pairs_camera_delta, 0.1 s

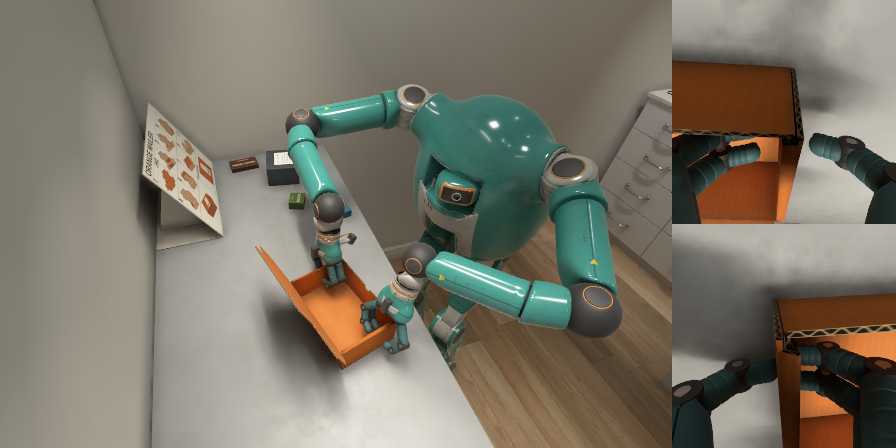R -26 151 1039, -4 81 59, 55 51 -66, 5, tips 0 -12 126, 12 10 128, -12 10 129. L 96 265 891, -31 82 48, 55 57 -61, 38, tips 0 29 130, 12 -27 130, -12 -27 132. Base. Camera 831, 2 -74 -68

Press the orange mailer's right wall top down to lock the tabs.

R: position x=+0 y=+4 z=+5 rotation rx=-0.4 ry=-0.2 rz=+0.2 grip=-5 thumb thumb_x=+0 thumb_y=+8 thumb_z=-2 index index_x=+0 index_y=-10 index_z=-6 middle middle_x=+0 middle_y=-12 middle_z=-7 | L: position x=-2 y=-37 z=-32 rotation rx=+0.7 ry=+0.3 rz=+0.4 grip=+17 thumb thumb_x=+0 thumb_y=+8 thumb_z=+3 index index_x=+0 index_y=-9 index_z=+5 middle middle_x=+0 middle_y=-9 middle_z=+4
